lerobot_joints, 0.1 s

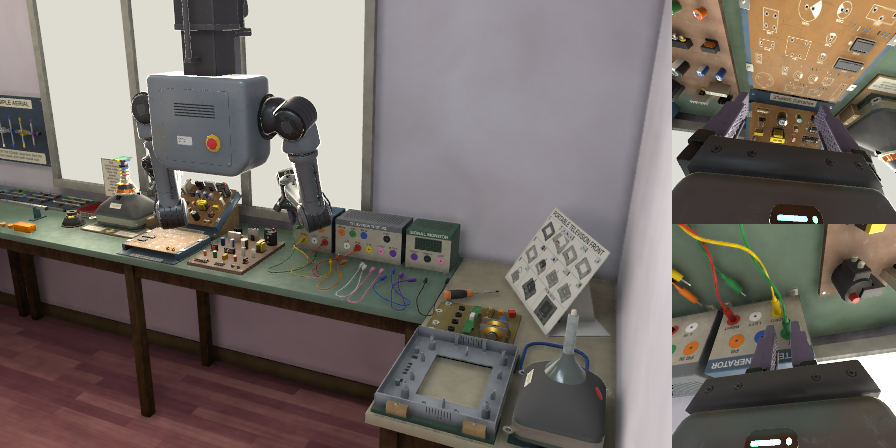R joints 16 5 -43 90 7 -82 37, 511 -16 128, 38 0 -92, 1 100 1, 21. L joints -5 -10 34 124 53 -100 -87, 337 440 184, 39 -1 -92, 2 100 0, 94. Torso joints 529. Base. Camera -1500 -1006 887, 87 36 -33, 38 -92 0
{"right_j1.pos": 16.2, "right_j2.pos": 4.7, "right_j3.pos": -42.9, "right_j4.pos": 90.3, "right_j5.pos": 6.5, "right_j6.pos": -82.3, "right_j7.pos": 37.3, "right_grip.pos": 23, "left_j1.pos": -4.8, "left_j2.pos": -10.0, "left_j3.pos": 33.5, "left_j4.pos": 124.1, "left_j5.pos": 52.6, "left_j6.pos": -99.8, "left_j7.pos": -87.3, "left_grip.pos": 100, "t1.pos": 529.3, "forward.pos": 0.0, "left.pos": 0.0, "turn_left.pos": 0.0}

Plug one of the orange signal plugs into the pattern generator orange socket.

{"right_j1.pos": 11.4, "right_j2.pos": 7.7, "right_j3.pos": -38.8, "right_j4.pos": 96.4, "right_j5.pos": 3.4, "right_j6.pos": -82.1, "right_j7.pos": 33.3, "right_grip.pos": 0, "left_j1.pos": -4.9, "left_j2.pos": -10.1, "left_j3.pos": 33.5, "left_j4.pos": 124.1, "left_j5.pos": 52.6, "left_j6.pos": -99.8, "left_j7.pos": -87.3, "left_grip.pos": 100, "t1.pos": 529.3, "forward.pos": 0.0, "left.pos": 0.0, "turn_left.pos": 0.0}
